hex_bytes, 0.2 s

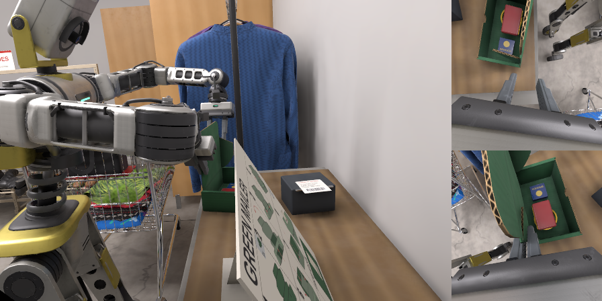R -85 293 878, 17 81 56, 96 -1 -28, 5. L -49 256 1098, -9 93 -35, -96 0 27, 39. Base. Camera 423, -2 27 96, 100 7 0

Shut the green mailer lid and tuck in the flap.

800800800800800800FF09298E372F7FB80E7FCB3E800800800
